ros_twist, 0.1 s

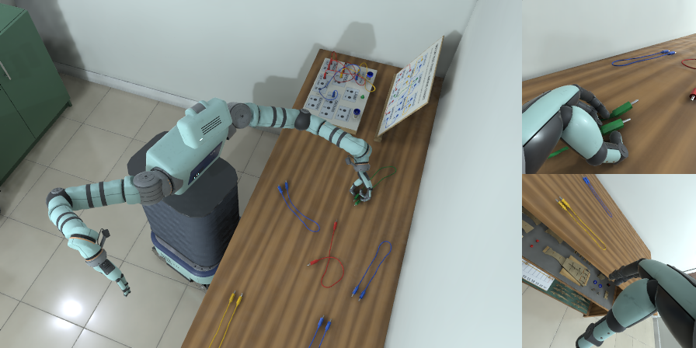R 244 -551 192, -1 -15 -99, 100 -1 -1, 81, tips 13 -10 103, 18 89 104, 3 90 105. L 675 315 1, -6 -69 -72, -100 9 0, 13, tips 14 -21 90, 14 -57 91, 6 -36 62. Base. Camera 973 -720 1621, -35 46 -82, 80 60 -1

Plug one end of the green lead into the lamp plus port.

right_twist: {linear: {x: 0.000, y: 0.000, z: 0.000}, angular: {x: 0.00, y: 0.00, z: 0.00}}
right_gripper: {position: 0.081}
right_thumb: {thumb_x: 0.000, thumb_y: 0.000, thumb_z: 0.000}
right_index: {index_x: 0.000, index_y: 0.000, index_z: 0.000}
right_middle: {middle_x: 0.000, middle_y: 0.000, middle_z: 0.000}
left_twist: {linear: {x: 0.000, y: 0.000, z: 0.000}, angular: {x: 0.00, y: 0.00, z: 0.00}}
left_gripper: {position: 0.014}
left_thumb: {thumb_x: 0.000, thumb_y: 0.000, thumb_z: 0.000}
left_index: {index_x: 0.000, index_y: 0.000, index_z: 0.000}
left_middle: {middle_x: 0.000, middle_y: 0.000, middle_z: 0.000}
cmd_vel: {linear: {x: 0.000, y: 0.000}, angular: {z: 0.00}}
